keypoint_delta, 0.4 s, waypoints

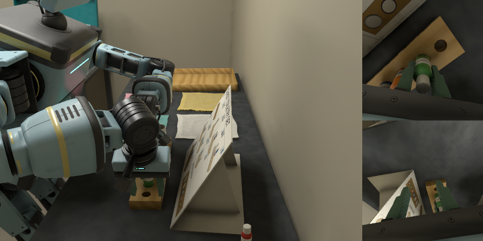R -86 446 643, 1 94 35, -100 -1 5, 50. L -113 553 884, 0 100 -2, -84 -1 -54, 29. Base. Camera 624, -1 40 92, 100 2 0

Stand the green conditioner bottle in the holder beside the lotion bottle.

L500509500504501502496501497 B500500500
